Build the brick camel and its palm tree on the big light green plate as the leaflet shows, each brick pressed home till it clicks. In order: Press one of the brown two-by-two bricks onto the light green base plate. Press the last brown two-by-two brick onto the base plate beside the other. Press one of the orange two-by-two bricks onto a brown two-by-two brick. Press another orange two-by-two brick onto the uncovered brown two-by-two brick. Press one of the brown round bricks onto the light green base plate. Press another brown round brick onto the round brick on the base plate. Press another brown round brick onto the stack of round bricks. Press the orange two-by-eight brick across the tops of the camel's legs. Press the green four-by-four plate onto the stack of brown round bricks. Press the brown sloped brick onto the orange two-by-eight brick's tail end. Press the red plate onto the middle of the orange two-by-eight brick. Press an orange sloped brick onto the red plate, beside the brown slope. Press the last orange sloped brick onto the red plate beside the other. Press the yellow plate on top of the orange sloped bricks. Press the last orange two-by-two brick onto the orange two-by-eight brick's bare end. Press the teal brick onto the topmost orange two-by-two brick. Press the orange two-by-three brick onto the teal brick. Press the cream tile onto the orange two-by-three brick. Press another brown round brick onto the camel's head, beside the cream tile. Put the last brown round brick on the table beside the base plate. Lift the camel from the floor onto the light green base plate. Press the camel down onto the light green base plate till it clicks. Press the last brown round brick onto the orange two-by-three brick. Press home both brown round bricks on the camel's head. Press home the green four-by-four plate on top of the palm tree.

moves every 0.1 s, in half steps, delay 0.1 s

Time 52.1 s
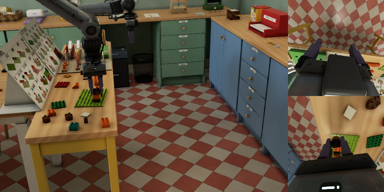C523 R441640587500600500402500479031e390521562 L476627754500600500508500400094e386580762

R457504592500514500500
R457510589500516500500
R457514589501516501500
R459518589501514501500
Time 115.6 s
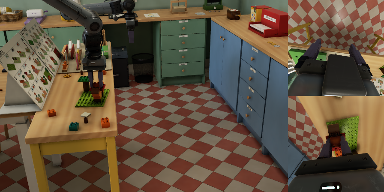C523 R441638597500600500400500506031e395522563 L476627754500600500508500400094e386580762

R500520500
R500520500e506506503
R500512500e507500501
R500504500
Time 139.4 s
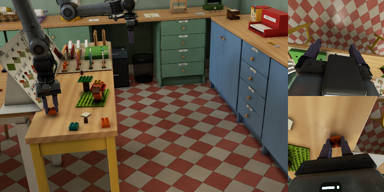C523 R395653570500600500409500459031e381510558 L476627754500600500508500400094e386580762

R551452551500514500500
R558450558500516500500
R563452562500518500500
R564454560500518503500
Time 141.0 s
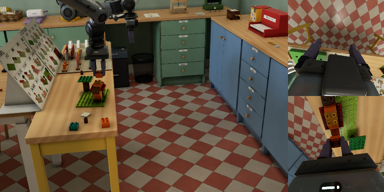C523 R443634616500600500400500505031e405523567 L476627754500600500508500400094e386580762

R500518500
hold
hold
hold
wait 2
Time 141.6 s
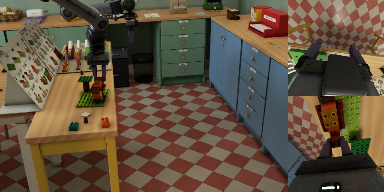C523 R443639617500600500400500505031e406526568 L476627754500600500508500400094e386580762

R499500499
R499502499
R499506499
R500508500
R500514500
R500520500
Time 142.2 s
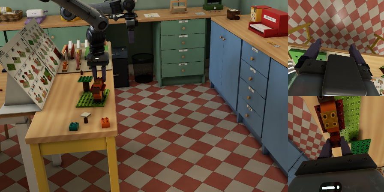C523 R442640616500600500400500505031e406526569 L476627754500600500508500400094e386580762

R500522500500500500500
R500520500
R500512500
R500504500
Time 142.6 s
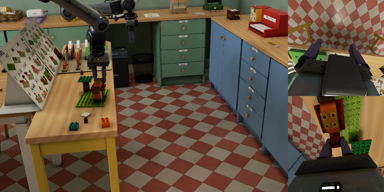C523 R442640616499600500400499505031e406527569 L476627754500600500508500400094e386580762

R500502500
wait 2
R500502500500500500510
R500502500499500499509
hold
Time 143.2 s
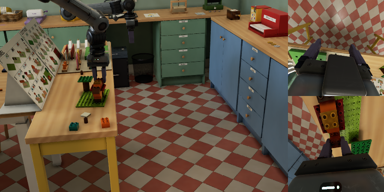C523 R442640616500600500400500505031e406527569 L476627754500600500508500400094e386580762

R500502500500500500500
hold
hold
R501492501
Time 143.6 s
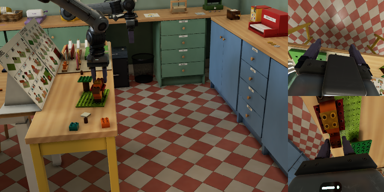C523 R442641616500600500400500505040e406527569 L476627754500600500508500400094e386580762

R501478501
R500462500
R499448499
R499452490
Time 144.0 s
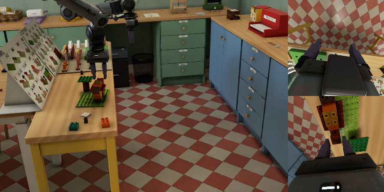C523 R442633617500600500400500505040e404523567 L476627754500600500508500400094e386580762

R496468473
R487486451500500500503
R481498425
R478506405
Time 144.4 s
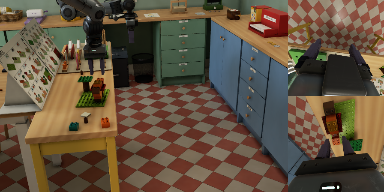C523 R440628606500600500400500505040e397516562 L476627754500600500508500400094e386580762

R477512401
R477516401
R477516401
R477516401
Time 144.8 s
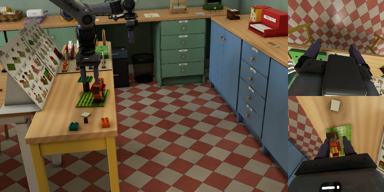C523 R436631586500600500400500505043e390511559 L476627754500600500508500400094e386580762

R477518401
R478522403
R478524403
R477524404
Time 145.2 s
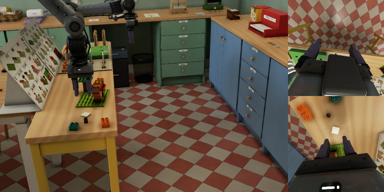C523 R430636561500600500400500505043e384507558 L476627754500600500508500400094e386580762

R477528404
R480534410
R481542419
R486542441
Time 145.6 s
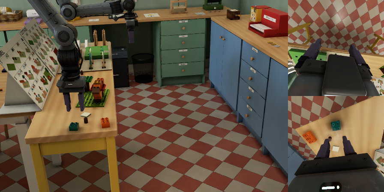C523 R426643543500600500400500505043e385510558 L476627754500600500508500400094e386580762

R491536469
R499524487
hold
R500502500
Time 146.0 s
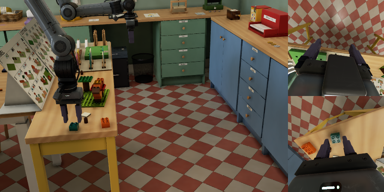C523 R424649537500600500400500505043e388517560 L476627754500600500508500400094e386580762

hold
hold
hold
R501506501
R501512501500502500500
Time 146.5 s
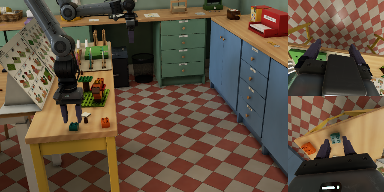C523 R424650537500600500400500505043e389517560 L476627754500600500508500400094e386580762

R500522503e516514507
R500528500
R503524500
R499516499
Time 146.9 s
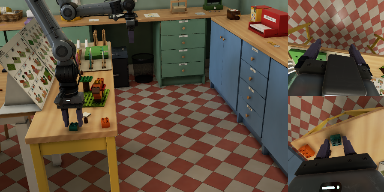C523 R424655537500600500400500506043e392521562 L476627754500600500508500400094e386580762

R500506500
hold
R500500500
R500500500500500500479
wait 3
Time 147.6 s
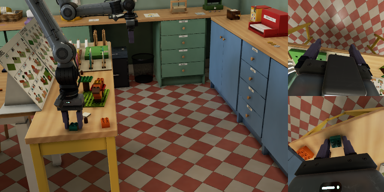C523 R424656537500600500400500506043e392522562 L476627754500600500508500400094e386580762

hold
hold
hold
hold
R500486500
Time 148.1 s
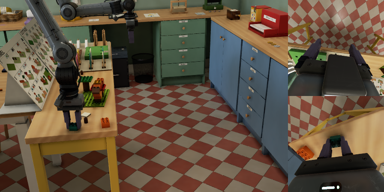C523 R424656537500600500400500506031e392522562 L476627754500600500508500400094e386580762

R501468504
R506450523
R512442551
R516446575
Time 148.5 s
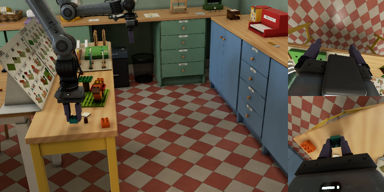C523 R426646543500600500400500506031e387513559 L476627754500600500508500400094e386580762

R520452590
R522460597
R523464599
R525466600
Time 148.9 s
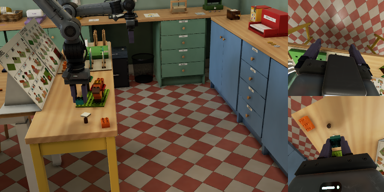C523 R430637561500600500400500506031e385508558 L476627754500600500508500400094e386580762

R525470600
R523472602
R523474602
R523476602
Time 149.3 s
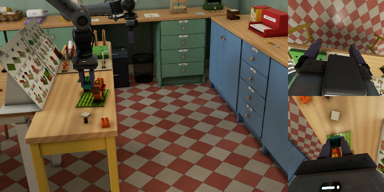C523 R436630587500600500400500506031e388509559 L476627754500600500508500400094e386580762

R523480602
R525486603
R523494599e558536527
R517510579
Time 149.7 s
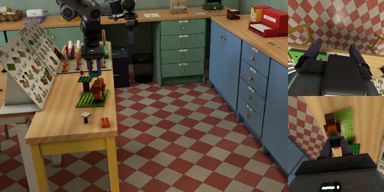C523 R440626607500600500400500506031e395515561 L476627754500600500508500400094e386580762

R513526552
R504536527
R500532508
R500520500
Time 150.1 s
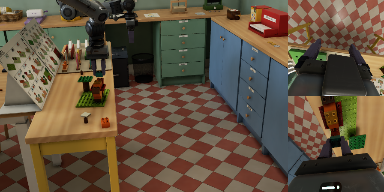C523 R443632617500600500400500506031e404522567 L476627754500600500508500400094e386580762

hold
hold
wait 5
R499502499
R499506499
